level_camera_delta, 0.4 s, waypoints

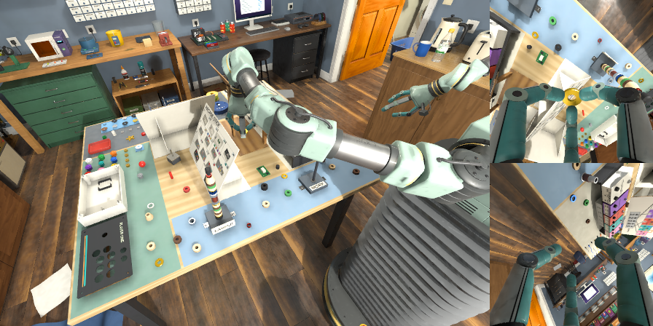R 617 567 883, -50 76 42, -58 -65 49, 69, tips 0 -27 151, 44 25 152, -44 25 152. L -32 494 666, 0 100 0, 1 0 -100, 25, tips 0 21 132, 17 -10 132, -18 -9 132. Base. Camera 857, -4 70 71, 100 5 0

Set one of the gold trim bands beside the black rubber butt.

R499500500500500501480t500547466i490495496m510495496 L499499500500500500485t500497498i494503497m506504497 B500500500
